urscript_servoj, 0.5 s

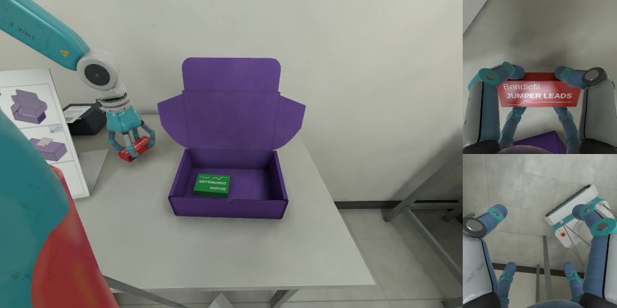R joints 38 102 -113 133 27 -32 -24, 106 -470 75, 0 0 -100, -13 99 0, 102, tips 0 -58 123, 57 0 123, 0 58 123, -57 0 123. L joints 20 91 -70 106 -108 41 89, 250 531 51, 1 1 -100, 50 87 1, 54, tips 0 33 122, 34 0 123, 0 -34 122, -35 0 123. Torso joints 581. Base. Head 42 42. Camera 138 56 382, 55 50 -67, 67 -74 0
servoj([0.6616, 1.7861, -1.9727, 2.3149, 0.4675, -0.5522, -0.4210]) # right
rq_move(49) # right
set_thumb([0.000, -0.058, 0.123]) # right
set_index([0.057, 0.000, 0.123]) # right
set_middle([0.000, 0.058, 0.123]) # right
set_ring([-0.057, 0.000, 0.123]) # right
servoj([0.3438, 1.5867, -1.2174, 1.8551, -1.8765, 0.7132, 1.5552]) # left
rq_move(145) # left
set_thumb([0.000, 0.033, 0.122]) # left
set_index([0.034, 0.000, 0.123]) # left
set_middle([0.000, -0.034, 0.122]) # left
set_ring([-0.035, 0.000, 0.123]) # left
set_torso([0.581])
set_base([0.000, 0.000, 0.0000])
set_head([0.7328, 0.7322])

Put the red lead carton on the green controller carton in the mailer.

servoj([0.6610, 1.7862, -1.9730, 2.3136, 0.4668, -0.5500, -0.4211]) # right
set_thumb([0.000, -0.057, 0.123]) # right
set_index([0.058, 0.000, 0.123]) # right
servoj([0.3284, 1.6242, -1.1932, 2.0307, -1.9979, 0.7514, 1.7407]) # left
rq_move(175) # left
set_thumb([0.000, 0.024, 0.119]) # left
set_index([0.019, 0.000, 0.119]) # left
set_middle([0.000, -0.020, 0.118]) # left
set_ring([-0.019, 0.000, 0.119]) # left
